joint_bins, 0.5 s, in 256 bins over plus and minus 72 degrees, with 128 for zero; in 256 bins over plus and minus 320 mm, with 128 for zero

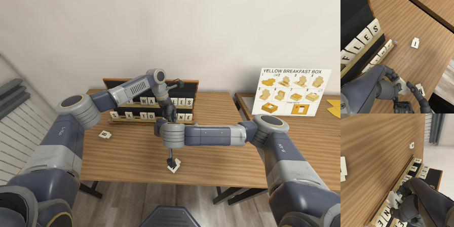R joints 13 74 -92 108 30 -82 -2, 468 22 931, 65 -40 -65, 24 91 -33, 23, tips 14 21 125, 15 74 125, 6 45 64, -11 43 56, -22 42 51. L joints 13 84 -84 54 103 -91 25, 491 20 944, -76 -3 -65, -60 40 69, 4, tips 18 -50 120, 21 -69 126, 4 -70 126, -10 -40 67, -21 -39 59. Torso joints 556. Base. Camera 115 4 1418, 69 3 -72, 4 -100 0

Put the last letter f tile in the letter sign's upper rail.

127 129 130 129 130 126 128 89 128 123 128 128 133 128 128 128 129 128 128 129 128 128 128 127 129 129 125 128 127 127 0 128 128 128 128 128 128 128 128 128 128 128 128 128 128 128 128 128 128 128
